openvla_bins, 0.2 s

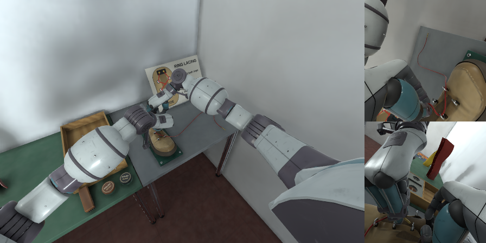R -147 -19 826, -24 75 62, -86 13 -49, 5, tips 24 40 133, 27 76 136, 9 55 93. L -117 25 793, -32 18 93, -90 26 -36, 0, tips 21 -47 153, 25 -67 155, 9 -56 78. Base. Head -23 45. Camera 1536, 0 -70 -71

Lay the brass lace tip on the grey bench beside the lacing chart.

129 130 128 129 125 131 10 128 128 128 128 128 128 128 128 128 127 128 131 138 124 132 0 128 128 128 128 128 128 128 128 128 128 128 128 128 128
